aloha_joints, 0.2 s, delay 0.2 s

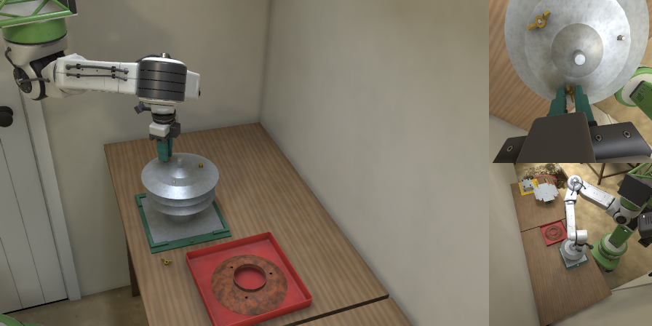R joints 73 105 -115 130 -94 61 -68, 612 -88 202, 0 0 -100, -85 -53 0, 18. Torso joints 561. Base. Camera 5 -1142 1044, 54 61 -58, 78 -63 6
[1.276, 1.834, -2.010, 2.268, -1.644, 1.070, -1.180, 0.19, 0.561, 0.000, 0.000, 0.000]

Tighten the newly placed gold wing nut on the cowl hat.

[1.273, 1.829, -2.016, 2.265, -1.652, 1.068, -1.177, 0.00, 0.561, 0.000, 0.000, 0.000]
